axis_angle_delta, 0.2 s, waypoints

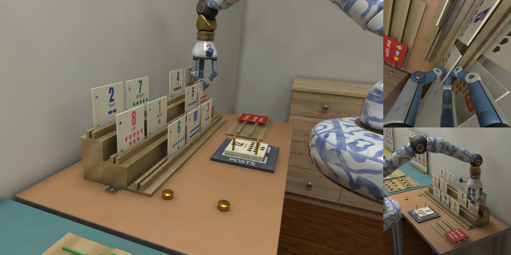R 597 -231 144, 1 0 -100, 100 0 1, 4, tips 0 -12 147, 8 5 147, -8 5 148. Base. Camera 277 701 301, 34 -89 -31, -93 -37 5

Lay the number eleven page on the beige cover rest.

position: -0.1 0.0 1.5; gripper: 0.0; thumb: 0.0 0.7 -0.3; index: -0.6 -0.4 -0.4; middle: 0.5 -0.4 -0.4
base: 0.0 0.0 0.0
